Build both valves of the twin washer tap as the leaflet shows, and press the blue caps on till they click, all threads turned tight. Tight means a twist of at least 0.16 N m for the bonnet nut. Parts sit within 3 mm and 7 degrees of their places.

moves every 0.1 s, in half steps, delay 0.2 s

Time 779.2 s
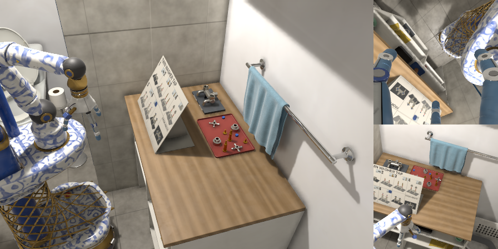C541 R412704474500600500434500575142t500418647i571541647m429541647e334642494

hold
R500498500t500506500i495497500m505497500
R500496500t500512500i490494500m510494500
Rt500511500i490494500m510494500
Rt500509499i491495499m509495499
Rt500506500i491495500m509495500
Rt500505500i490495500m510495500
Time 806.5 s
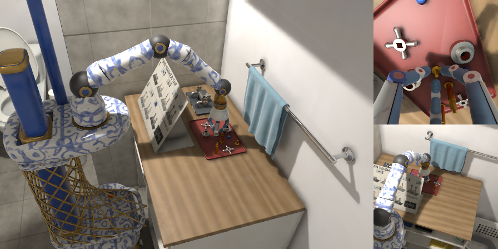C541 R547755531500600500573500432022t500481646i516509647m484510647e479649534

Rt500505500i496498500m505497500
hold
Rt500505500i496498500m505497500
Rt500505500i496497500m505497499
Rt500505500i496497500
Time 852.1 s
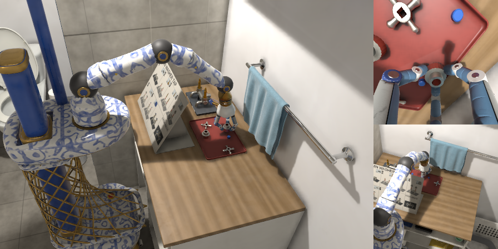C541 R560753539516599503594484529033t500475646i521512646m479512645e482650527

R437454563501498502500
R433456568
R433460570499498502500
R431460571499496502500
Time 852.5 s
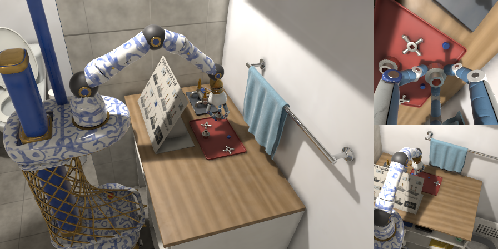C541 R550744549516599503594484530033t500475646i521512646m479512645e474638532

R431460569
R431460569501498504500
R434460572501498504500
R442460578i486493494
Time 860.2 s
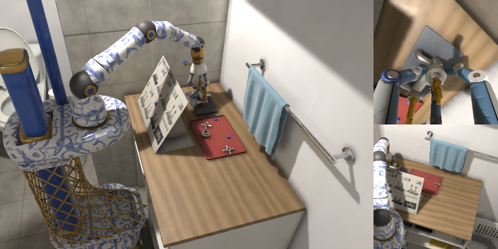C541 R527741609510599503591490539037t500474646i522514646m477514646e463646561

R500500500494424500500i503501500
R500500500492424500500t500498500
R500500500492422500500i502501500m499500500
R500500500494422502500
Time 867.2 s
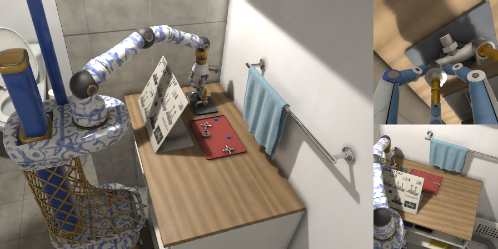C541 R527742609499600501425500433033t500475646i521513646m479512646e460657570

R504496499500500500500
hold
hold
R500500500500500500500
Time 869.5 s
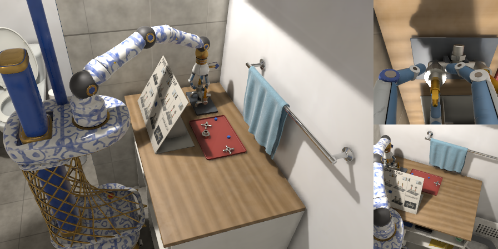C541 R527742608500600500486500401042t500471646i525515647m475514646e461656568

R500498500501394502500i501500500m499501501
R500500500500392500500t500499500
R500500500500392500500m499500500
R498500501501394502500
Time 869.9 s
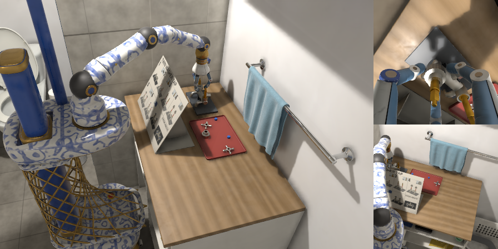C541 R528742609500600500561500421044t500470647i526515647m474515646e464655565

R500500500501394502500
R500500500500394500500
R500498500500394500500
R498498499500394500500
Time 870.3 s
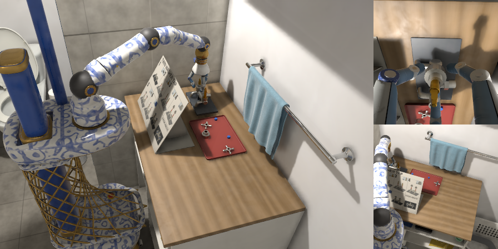C541 R528742609500600500599500489045t500469647i527515647m473515646e466655563

R498500499501394502500
R500500500501394502500
R500500500500392500500
R500500500500392500500
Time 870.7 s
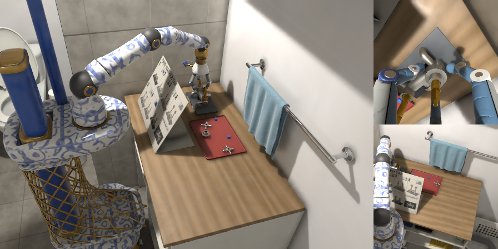C541 R527742609500600500578500563045t500469647i527515647m473515646e468654560

R498498501500394500500
R500500500500394500500
R500500500500394500500
R499500498500394500500
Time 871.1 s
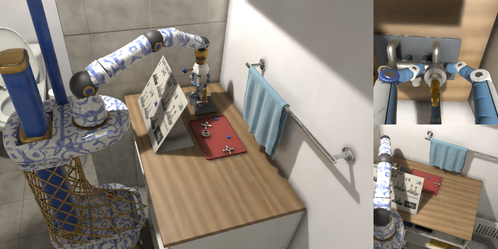C541 R527742609501600500509500600045t500469647i527515647m473515646e470654557

R498500501501394502500
R500500500501394502500
R500500500500392500500
R500500500500392500500
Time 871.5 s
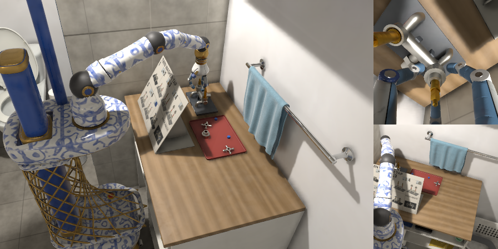C541 R527742609500600500435500576045t500469647i527515647m473515646e472655554

R498498501500394500500
R500500500502394499500
R500500500502394501500
R500500500501394502500
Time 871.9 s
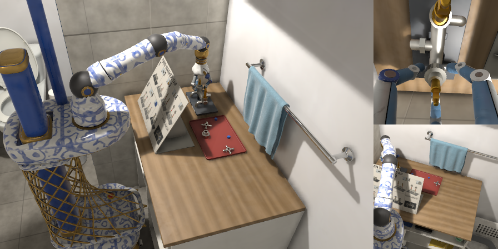C541 R527742609500600500401500516045t500469647i527515647m473515646e474657552

R500500500500400500500
R498500501502438499500
R499500498502478499500
hold
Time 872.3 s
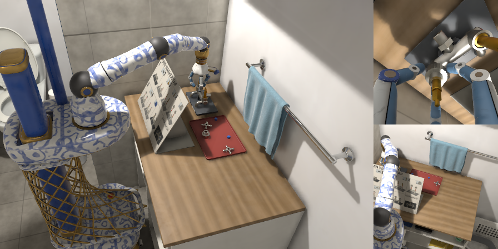C541 R527742609500600500422500437045t500469647i527515647m473515646e476659550

hold
Rt500503500i497498500m502499500
Rt500505500i495497500m504498500
Rt500505500m504498500
Rt500504500i496498500m504498500
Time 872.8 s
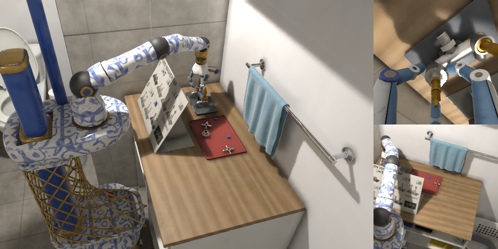C541 R527742608500600501425500434043t500471647i525515647m474515646e477658549

Rt500502499i497498498m502499499
Rt500505498i493496497m506497498
R498500501500508500500
R498498501500544500500t500505498i492496497m505497498
R500498500498584501500t500506497i491495496m506496497
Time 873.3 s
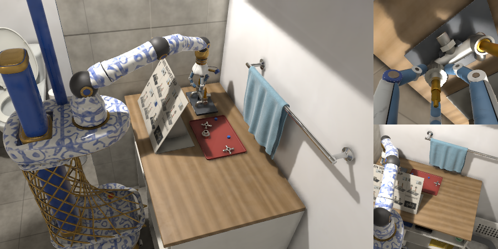C541 R528742608500600501424500435035t500474646i522513646m478512646e477658549

R500498500498602501500t500508497i489495496m507496497
R500498500500606500500t500509497i488494495m508495496
R500498500499606498500t500510496i486493494m510494495
R498498501499608498500t500511496i485492493m511493495
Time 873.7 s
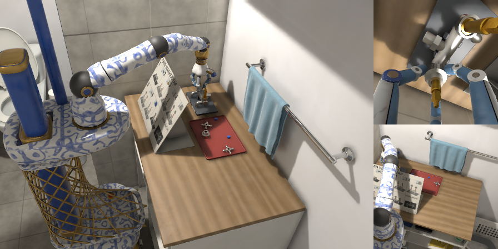C541 R528742609500600500402500480033t500475646i522512646m479512645e475658551

R498498501500608500500
R499498498500608500500i486492494
R500498500498606501500
R500498500498606501500
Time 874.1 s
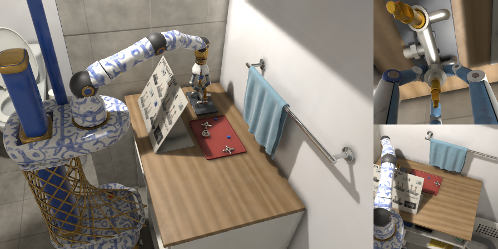C541 R528742609501600501418500557033t500475646i521512646m479511645e473655553

R500496500500606500500
R499496498500606500500
R498498499500606500500
R498498501499608498500
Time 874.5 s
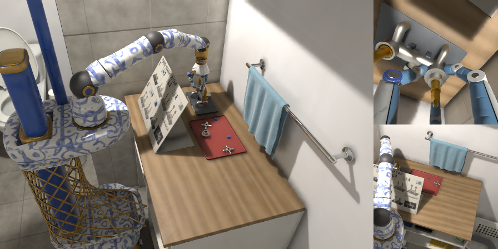C541 R528742609500600500483500598033t500475646i521512646m479511645e471655556

R500496500499608498500
R500496500500606500500
R500496500500606500500
R500496500500606500500
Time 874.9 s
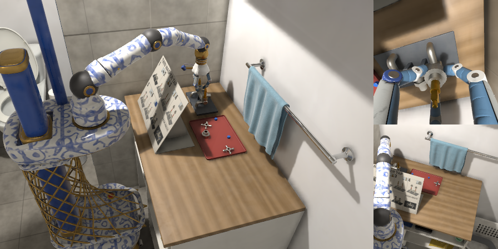C541 R528742609501600500559500581033t500475646i521512646m479511645e469654559

R500496500500606500500
R500496500499606498500
R500496500499608498500i488491494
R500496500499608498500
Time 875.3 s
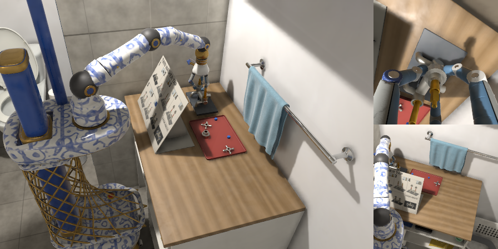C541 R528743609499600500599501515033t500475646i521512646m479511645e467655562

R500496500500606500500
R500496500500606500500
R500496500499606498500
R500496500499606498500
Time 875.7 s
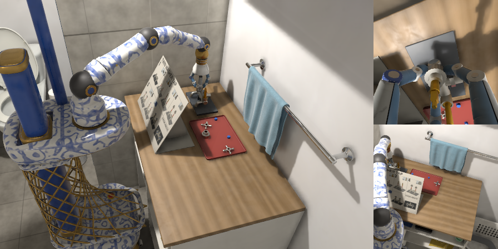C541 R527743608499600499580500440033t500475646i521512646m479512646e465656565

R500496500501608498500
R500496500501608498500
R502496499499606498500
R502496499500606500500
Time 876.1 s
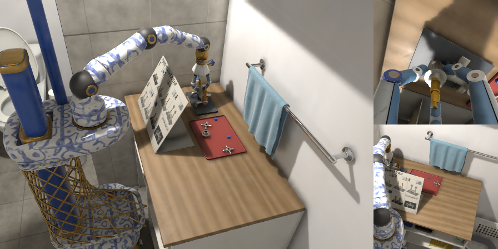C541 R527743609499600500513500401033t500475646i521512646m479512646e462656567

R502496499500606500500
R502496499499600498500
R502496499499562498500
R502496499500522500500
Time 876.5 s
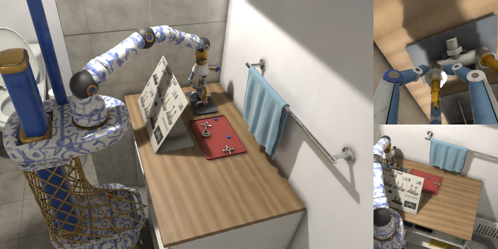C541 R527743609499600501438500421033t500476646i521512646m479512646e460657569

hold
hold
R500500500500500500500
hold
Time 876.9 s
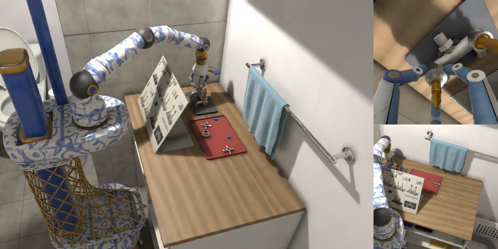C541 R527743609499600501419500442033t500476646i521513646m479513646e460657570

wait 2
R501496498t500508497i488492494m510493495
R501494498499500498500t500503499i495496498m504497498
Rt500499500i501500500m499500500
R501496498499494498500i501501500m499501500
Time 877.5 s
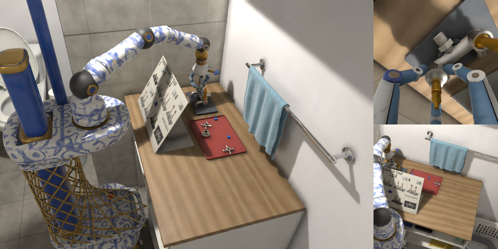C541 R527743609499600501418500442033t500476646i522513646m479512646e460658570

R501498498500456500500t500498500i501501500m499501500
R499500498501416502500t500498500i502501500m499501500
R500500500499398502500t500497500i503502500m498501500
R500500500500394500500i503501500
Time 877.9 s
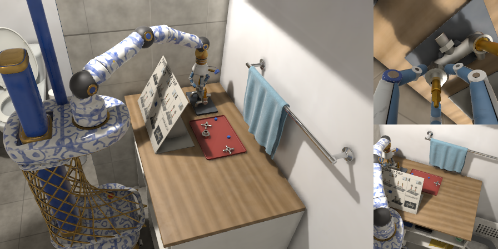C541 R527742609500600501426501432037t500474646i523514647m477514646e460657570

R500500500500392500500
R499498498500392500500t500498500m499501500
R500500500501394502500i501501500m499501500
R500500500501394502500m498501500
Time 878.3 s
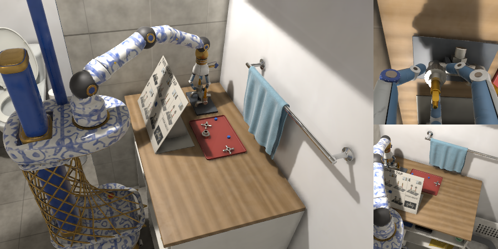C541 R528742609500600500496500400042t500471646i526515647m475515646e462656567

R500500500500394500500t500499500
R499500498500394500500
R498500499501392502500
R498500501501392502500
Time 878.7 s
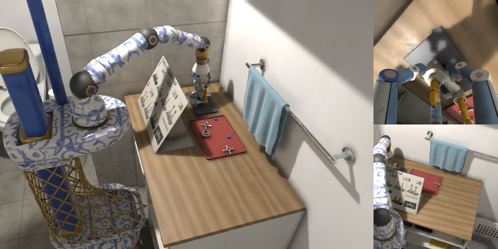C541 R528742609500600500568500427045t500470646i527516647m474516646e464655565

R500500500500394500500
R500500500500394500500
R500498500500394500500
R500498500500394500500
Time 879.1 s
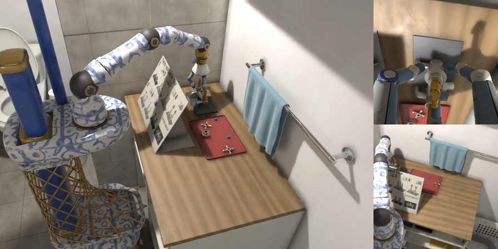C541 R527742609500600500600500498046t500469646i527516647m473516646e466655562

R500500500499394502500
R498500501499394502500
R499500498500392500500
R498500501502392499500
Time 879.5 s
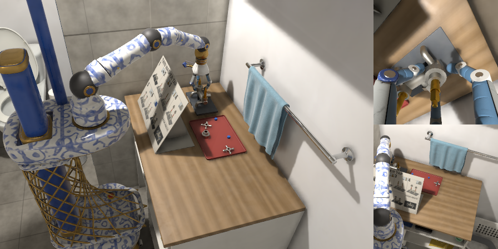C541 R528742609500600499571500570046t500469646i527516647m473516646e469655560

R500500500501394502500
R500500500501394502500
R499500498500394500500
R498500501500394500500
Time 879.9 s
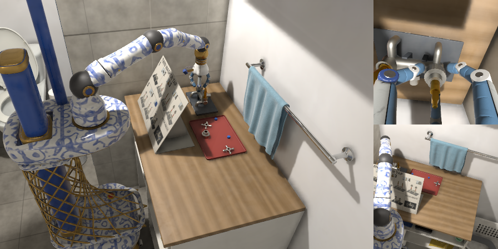C541 R527742609500600500499500600046t500469646i527516647m473516646e471655557

R500498500500394500500
R500500500500394500500
R500500500502394499500
R498500501502392501500
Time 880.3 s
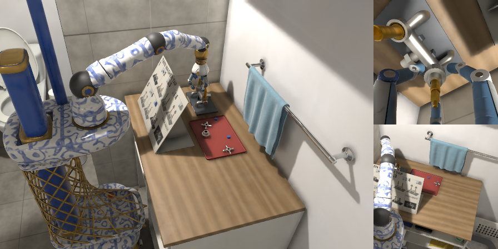C541 R527742609501600500428500569046t500469646i527516647m473516646e473656554

R500500500501394502500
R500500500500394500500
R500500500500392500500
R498498499502400499500
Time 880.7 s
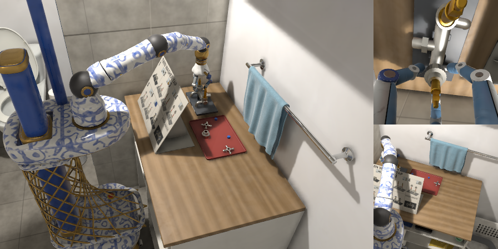C541 R527742609500600501400500497046t500469646i527516647m473516646e475657551

R498498501502438499500
R500500500500478500500
hold
hold
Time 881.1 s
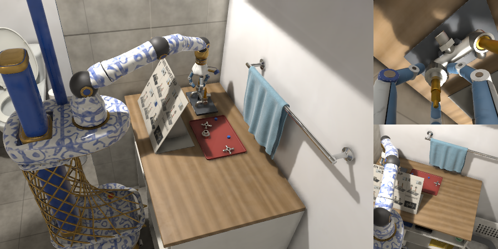C541 R527742609500600501423501436046t500469646i527516647m473516646e477658549

Rt500502501i497498500m501499501
Rt500504501i495497500m503498501
Rt500505500m504498500
Rt500505500i496497500m505497500
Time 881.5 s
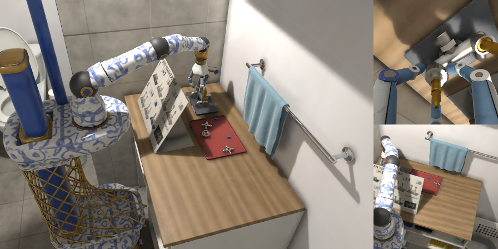C541 R527742609500600500424500435044t500470647i526515647m473516647e477659549

Rt500503499i497498499m503498499
Rt500506498i493495497m506496497
R500498500500506500500t500505498i493496497
R500498500500544500500t500506498i492495497m505497498
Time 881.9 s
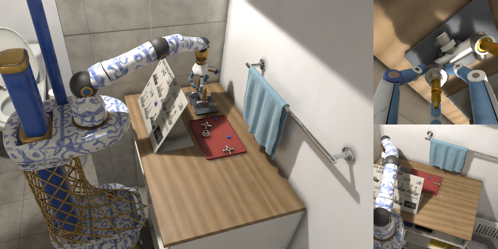C541 R528742609500600500424500435036t500474647i523513647m478513646e477659549

R500498500500586500500t500507497i491494496m506496498
R500498500500606500500t500509497i489493495m508495497
R500498500500612500500t500510497i487493495m509494497
R499498498500612500500t500511496i486492494m510494496
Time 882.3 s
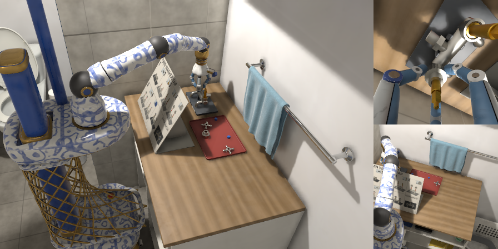C541 R528743609500600501404500472033t500475646i522512647m480512645e476658550

R499498498498610501500t500512495i485492493m511493495
R498498501498610501500i486492494
R500498500498610499500t500510496i488493495m510495496
R498498499499610498500i489493495
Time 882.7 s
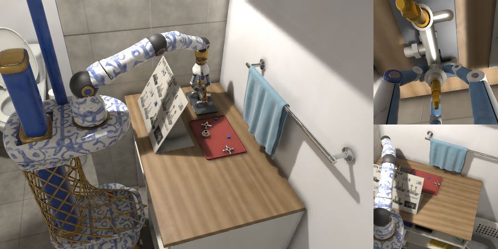C541 R528743609500600500414500552032t500475646i521513646m479511646e474656553

R498498499500612500500m509495496
R499498498500610500500t500509496
R500498500498610501500t500509497i490493496
R498498501500610500500
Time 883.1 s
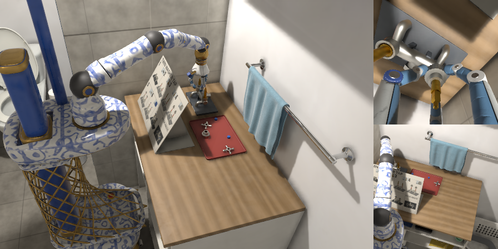C541 R528743608501600500480500598033t500476646i521513646m479512646e471655556

R498498501500610500500i489493495
R498498499500610500500
R500498500500610500500
R500498500500610500500t500508497i490494496m508496497
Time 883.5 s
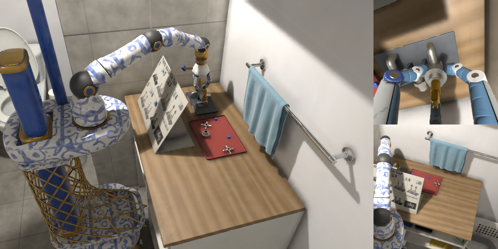C541 R528743608500600500558500581033t500475647i521513647m479512646e469655559

R500498500499610498500i491494496
R500496500499610498500m507496497
R500496500500610500500t500507497i492494496
R500498500500610500500
